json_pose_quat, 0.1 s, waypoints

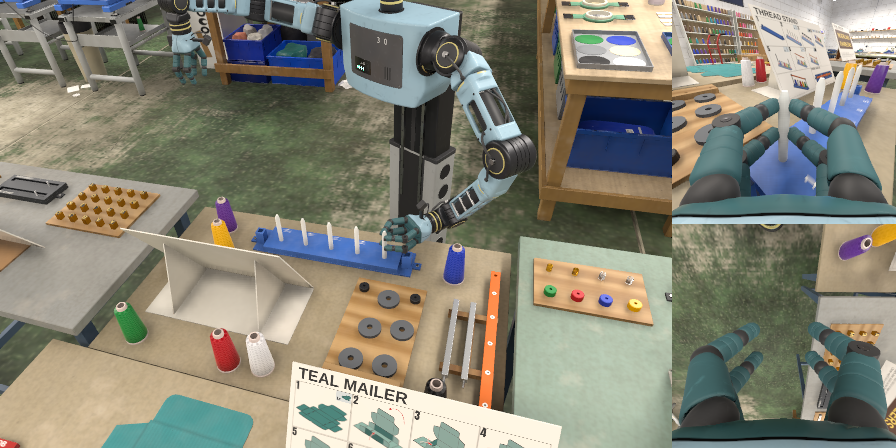R 435 -480 410, 0 0 -100, 86 51 0, 49, tips 19 -33 131, 19 33 131, -19 33 131, -19 -33 131. L 327 234 88, 95 -30 -2, -30 -95 1, 6, tips 19 11 129, 19 -11 131, -19 -12 131, -19 11 131. Base. Camera 1046 900 968, -49 -59 -64, -73 68 -7
{"right": {"position": [0.435, -0.480, 0.410], "rotation": [0.001, 0.495, 0.869, 0.000], "gripper": 0.049, "thumb": [0.019, -0.033, 0.131], "index": [0.019, 0.033, 0.131], "middle": [-0.019, 0.033, 0.131], "ring": [-0.019, -0.033, 0.131]}, "left": {"position": [0.327, 0.234, 0.088], "rotation": [0.113, 0.705, -0.105, 0.692], "gripper": 0.006, "thumb": [0.019, 0.011, 0.129], "index": [0.019, -0.011, 0.131], "middle": [-0.019, -0.012, 0.131], "ring": [-0.019, 0.011, 0.131]}, "base": [0.000, 0.000, 0.000]}

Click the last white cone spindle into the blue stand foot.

{"right": {"rotation": [-0.002, 0.492, 0.871, 0.000]}, "left": {"position": [0.327, 0.234, 0.086], "rotation": [0.111, 0.703, -0.107, 0.694], "gripper": 0.000, "thumb": [0.019, 0.009, 0.128], "index": [0.019, -0.007, 0.129], "middle": [-0.019, -0.008, 0.128], "ring": [-0.019, 0.007, 0.129]}}
